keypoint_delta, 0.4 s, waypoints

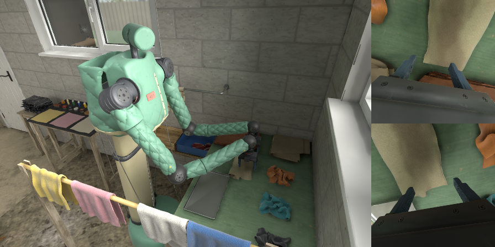R 358 1091 1155, 3 100 -1, 92 -3 -40, 91. L 429 1092 1327, 3 100 -1, -92 3 40, 77. Base. Camera 1974, -3 53 85, 100 6 0

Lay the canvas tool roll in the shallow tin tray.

R431490522487504506522496491 L438490533475503511535495485 B500500500
